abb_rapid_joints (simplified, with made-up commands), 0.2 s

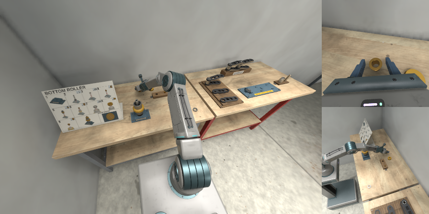R joints 7 63 27 73 50 -3 102, 846 151 47, 72 30 -62, 38 -92 0, 60. Torso joints 541. Base. Camera 0 132 699, 64 -15 -75, -23 -97 0
MoveAbsJ [7.3,63.3,26.7,72.8,49.7,-2.9,101.7], v10, fine, tool0;
g_MoveTo 60.1;
Set_torso [540.7];
Set_base [0.0,0.0,0.0];

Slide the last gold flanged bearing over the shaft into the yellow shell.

MoveAbsJ [7.5,63.6,27.2,72.8,49.4,-3.3,101.6], v10, fine, tool0;
